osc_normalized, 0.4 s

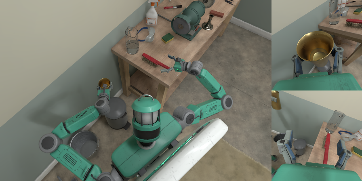R 374 -454 1108, 87 40 -30, 43 -90 3, 116. L 515 -48 1076, 76 -54 -37, -58 -81 1, 66. Base. Camera -130 193 2176, 38 -29 -88, -63 -77 -2

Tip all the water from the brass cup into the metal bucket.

[-0.001, 0.005, 0.002, 0.000, 0.000, 0.000, -1.00, -0.001, 0.004, 0.001, 0.000, 0.000, 0.000, 0.01, 0.031, 0.259, -0.013]
